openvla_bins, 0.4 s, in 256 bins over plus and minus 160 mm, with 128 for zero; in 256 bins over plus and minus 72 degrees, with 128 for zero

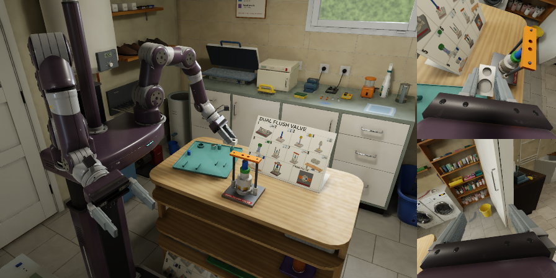R -174 176 693, 73 54 -41, -66 43 -61, 94. L 112 -1 1517, 64 76 6, -42 42 -81, 35. Base. Camera 1746, -1 -89 -45

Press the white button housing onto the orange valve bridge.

128 128 128 128 128 128 255 153 136 60 129 134 130 1 128 128 128
